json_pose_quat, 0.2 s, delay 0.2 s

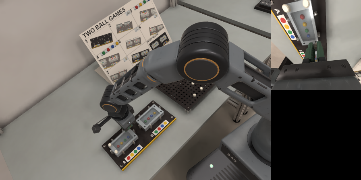R 404 -366 37, -1 0 -100, 17 -98 0, 10. Base. Camera 459 50 751, -19 -59 -78, -83 52 -19
{"arm": {"position": [0.404, -0.366, 0.037], "rotation": [0.001, 0.996, 0.087, -0.004], "gripper": 0.010}, "base": [0.000, 0.000, 0.000]}

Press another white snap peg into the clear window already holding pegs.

{"arm": {"position": [0.403, -0.366, 0.033], "gripper": 0.000}}
